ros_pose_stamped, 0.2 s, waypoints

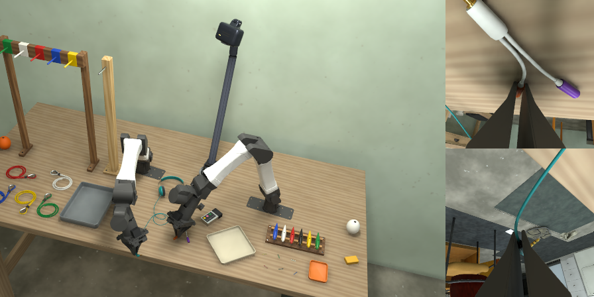R 539 -105 63, 23 47 -85, -88 48 2, 6. L 360 -1 14, 46 -27 -85, 42 91 -6, 8. Camera 1550 431 1502, -75 -19 -63, -31 94 9
right_pose: {position: {x: 0.5391, y: -0.1048, z: 0.0630}, orientation: {x: -0.487, y: 0.830, z: 0.148, w: 0.227}}
right_gripper: {position: 0.0057}
left_pose: {position: {x: 0.3602, y: -0.0015, z: 0.0144}, orientation: {x: 0.199, y: 0.940, z: -0.088, w: 0.263}}
left_gripper: {position: 0.0077}

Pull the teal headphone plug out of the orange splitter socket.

right_pose: {position: {x: 0.5307, y: -0.1025, z: 0.0701}, orientation: {x: -0.466, y: 0.844, z: 0.161, w: 0.211}}
right_gripper: {position: 0.0000}
left_pose: {position: {x: 0.3624, y: -0.0022, z: 0.0146}, orientation: {x: 0.195, y: 0.940, z: -0.085, w: 0.265}}
left_gripper: {position: 0.0000}
